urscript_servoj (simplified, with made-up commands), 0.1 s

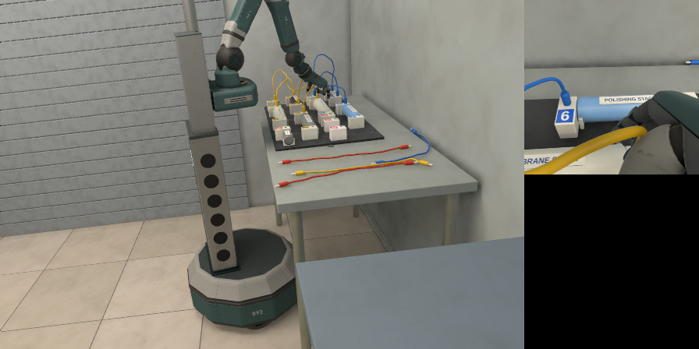R joints -12 24 142 -23 62, 475 129 941, 14 57 -81, 80 -54 -25, 59, tips 15 -4 125, 15 97 125, 6 43 74. Torso joints 685. Base. Camera -178 -1699 1371, 17 91 -39, 97 -22 -10
servoj([-0.2172, 0.4150, 2.4816, -0.4069, 1.0802])
rq_move(99)
set_thumb([0.015, -0.004, 0.125])
set_index([0.015, 0.097, 0.125])
set_middle([0.006, 0.043, 0.074])
set_torso([0.685])
set_base([0.000, 0.000, 0.0000])

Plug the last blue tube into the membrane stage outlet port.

servoj([-0.2239, 0.3952, 2.4700, -0.3199, 1.0762])
rq_move(100)
set_index([0.014, 0.097, 0.125])
set_base([0.000, 0.000, 0.0001])
